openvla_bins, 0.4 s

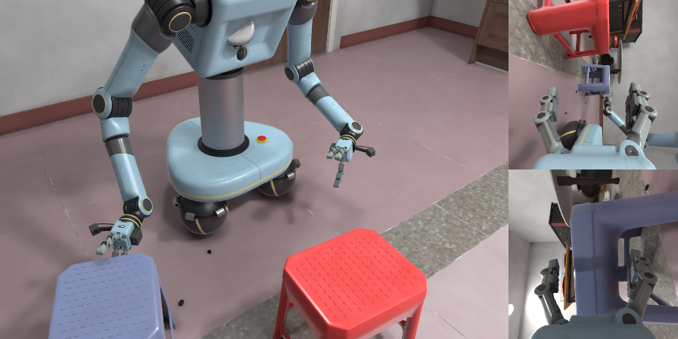R -379 256 1060, -15 62 -77, -1 78 63, 104. L 268 12 1393, -40 65 -65, -20 -75 -63, 104. Camera 1074, 0 -83 -56

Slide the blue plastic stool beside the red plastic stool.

126 137 118 129 128 128 255 128 128 128 128 128 128 255
